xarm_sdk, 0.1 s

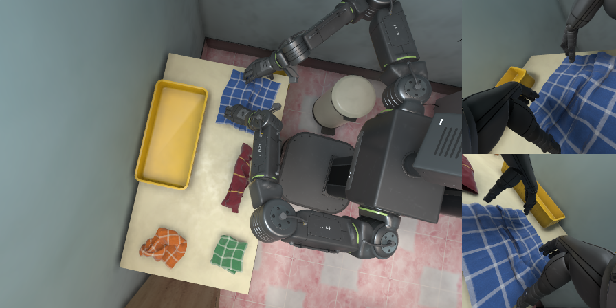R 492 -225 55, 1 0 -100, 92 40 0, 81, tips 13 -10 103, 18 88 104, 3 88 105, -11 89 103, -23 85 87. L 521 -70 55, 0 0 -100, -95 33 0, 81, tips 12 10 103, 17 -87 105, 4 -89 105, -11 -89 102, -23 -87 86. Base. Camera 499 146 995, 2 -7 -100, -96 -27 0
right.set_servo_cartesian([492.5, -224.6, 54.7, 179.7, 0.3, 113.3])
right.set_gripper_position(850)
right.move_thumb(13.1, -9.9, 103.5)
right.move_index(17.7, 88.5, 104.5)
right.move_middle(3.3, 88.3, 105.2)
right.move_ring(-10.9, 89.1, 102.5)
right.move_little(-22.9, 85.4, 87.1)
left.set_servo_cartesian([521.0, -70.4, 54.6, -179.9, 0.2, -109.0])
left.set_gripper_position(850)
left.move_thumb(12.2, 9.7, 103.4)
left.move_index(17.5, -86.7, 105.0)
left.move_middle(3.6, -88.6, 105.4)
left.move_ring(-10.8, -89.0, 101.8)
left.move_little(-23.1, -87.1, 85.9)
base.move(0.0, 0.0, 0.0)

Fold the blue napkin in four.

right.set_servo_cartesian([482.4, -221.7, 59.2, 179.8, 0.2, 124.0])
right.move_thumb(13.1, -9.3, 103.7)
right.move_index(17.6, 88.1, 105.0)
right.move_middle(3.3, 88.5, 105.2)
right.move_ring(-10.9, 89.1, 102.6)
right.move_little(-23.1, 87.5, 86.6)
left.set_servo_cartesian([533.6, -74.5, 59.3, -179.7, -0.1, -120.5])
left.move_thumb(12.3, 9.1, 103.4)
left.move_index(17.5, -88.1, 104.8)
left.move_middle(3.6, -88.0, 105.1)
left.move_ring(-10.8, -88.6, 101.7)
left.move_little(-23.1, -86.5, 86.6)
base.move(0.0, 0.2, 0.0)
